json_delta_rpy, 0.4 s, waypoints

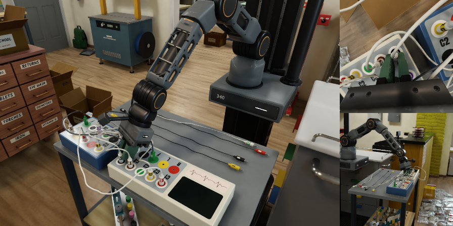R 669 -116 914, 44 -15 -89, -31 -95 1, 11. Base. Camera 1004 283 1372, -69 -50 -53, -59 81 1

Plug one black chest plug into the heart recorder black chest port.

{"arm": {"position": {"x": -0.1, "y": 0.9, "z": 1.8}, "rotation": {"roll": 0.0, "pitch": 0.0, "yaw": 0.5}, "grip": 0.28}}
